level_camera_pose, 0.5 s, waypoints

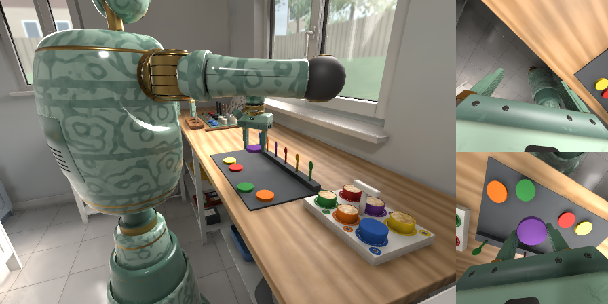R 83 276 758, -1 100 1, -83 -1 55, 57. L -236 232 1193, 0 100 0, 75 0 -66, 110. Base. Camera 419, -2 36 93, 100 4 0
R521569440499600501417499555057 L441558548500600500575500434110 B500500500

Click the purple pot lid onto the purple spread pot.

R558559411500600501423499564047
